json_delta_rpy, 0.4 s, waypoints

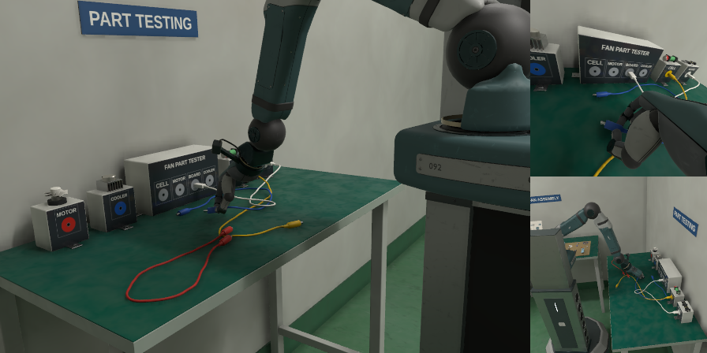R 90 -560 817, 40 -15 -91, -53 -84 -10, 1, tips 18 35 106, 19 57 107, 7 45 63. Base. Camera 734 239 1148, -69 -69 -24, -70 71 -3

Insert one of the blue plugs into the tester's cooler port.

{"arm": {"position": {"x": -42.1, "y": -30.4, "z": 64.4}, "rotation": {"roll": 8.4, "pitch": -7.5, "yaw": -16.5}, "grip": 0.00, "thumb": {"thumb_x": 0.0, "thumb_y": 4.0, "thumb_z": -2.0}, "index": {"index_x": 1.0, "index_y": -5.5, "index_z": -2.5}, "middle": {"middle_x": 0.0, "middle_y": 1.0, "middle_z": -1.0}}}
